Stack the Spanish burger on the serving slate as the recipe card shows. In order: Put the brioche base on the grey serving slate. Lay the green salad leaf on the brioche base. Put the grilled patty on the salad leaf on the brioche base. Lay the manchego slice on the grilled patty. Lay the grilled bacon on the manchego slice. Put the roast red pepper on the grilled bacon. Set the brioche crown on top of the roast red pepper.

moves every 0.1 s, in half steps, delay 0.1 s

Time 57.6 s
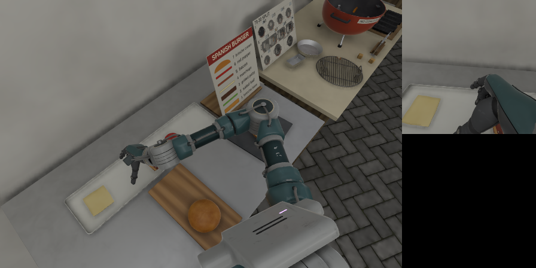C556 R437695340456585471446500584067t515491624i515602625m506544574r490541566l479539560e546646365

R418528440495486506500e421528479
R430536448495488506500
R450540462498490504500
R465536476499494502500
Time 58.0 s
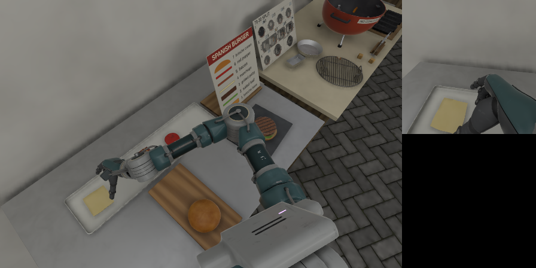C556 R421701328456582464438501578067t515491624i515602625m506544574r490541566l479539560e532652361

R484522488499496502500
R494508495
hold
R501500498
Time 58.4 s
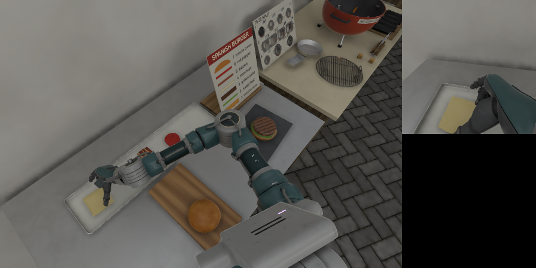C556 R418705327456582462436501576067t515491624i515602625m506544574r490541566l479539560e530654360

hold
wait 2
R502500496
hold
hold
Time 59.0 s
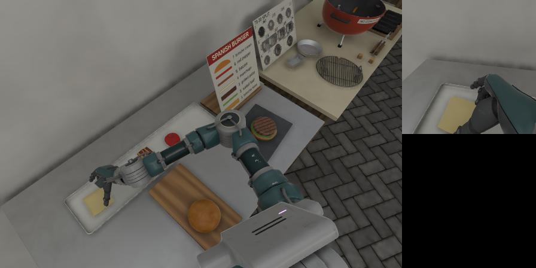C556 R418706326456582462436501576067t515491624i515602625m506544574r490541566l479539560e530655360

hold
R496518494502496501500
R492538489502492501500
R489548486500492500500
R487544485e484522488
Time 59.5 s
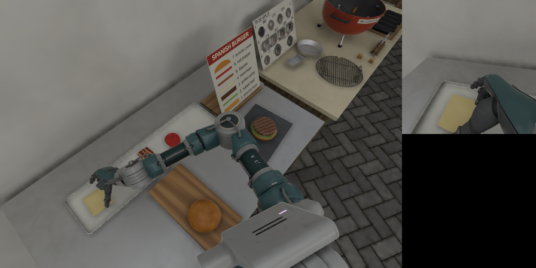C556 R417710325457582461433500574067t515491624i515602625m506544574r490541566l479539560e529658359

R489538486500498500500
R492528489
R497514492
R500506496
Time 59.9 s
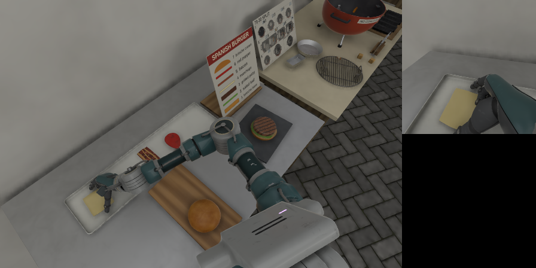C556 R415717323458582460432501573068t516490624i515602624m506544574r490541566l479539560e527661357

hold
Ri499500500
Rt499505501i499493502
R499508497t499510501i499488501
Rt499514501i499485501
Rt498514500
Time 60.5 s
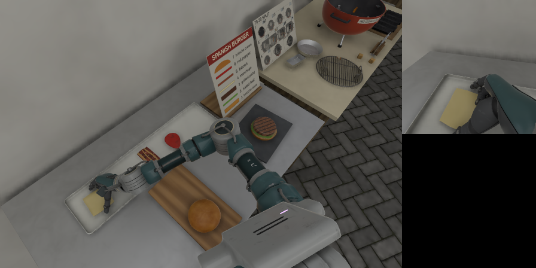C556 R415717323458581460432500573063t517493624i516598625m506544574r490541566l479539560e527661357

Rt498513500i499487500
R502512496t497513500i499487500
Rt497515500i499486500
Rt497515500i499486500
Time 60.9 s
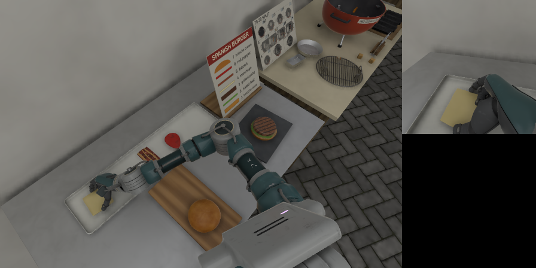C556 R414717323457581460432500573047t518504624i516589625m506544574r490541566l479539560e527661357

Rt497513500i499487500
Rt497511500i499488500
Rt497509500i499488500
Rt497509500i499488500
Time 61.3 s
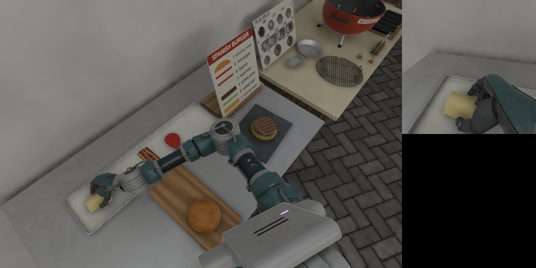C556 R414716323457581460432499573030t518517625i516579626m506544574r490541566l479539560e527661357

R504514495t497509500i499488500
Rt497510500i499487500
Rt497511499i500486499
Rt497512499i500484499
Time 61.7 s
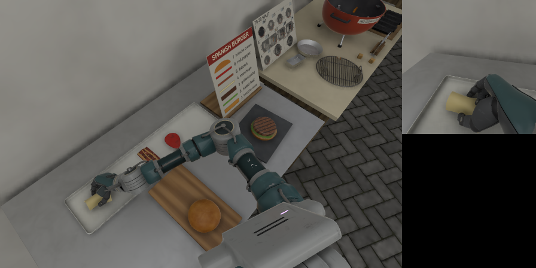C556 R414716324457581461432499573017t517526625i516571627m506544574r490541566l479539560e527661357

Rt498506498i500489497r500500499
Rt499514496i501483495m500500497r500500497l500500498
Rt501522492i504476490
Rt501522492i504479491m500500497r500500497l501500497
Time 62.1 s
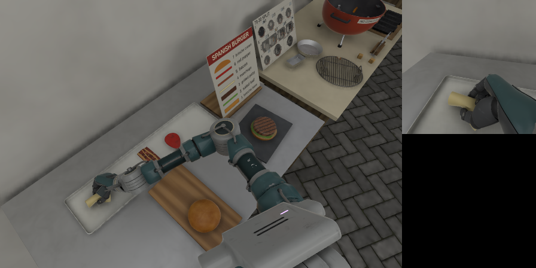C556 R415717323457581460432500573000t518537623i517554623m506544573r490541565l479539559e527662357

Rt499518493m500500497r500500497
Ri499484492m500500497r500500497l501501498
Rm500500497r500500497l500500498
Rt500518493i503483493m500500497r500500497l500500498
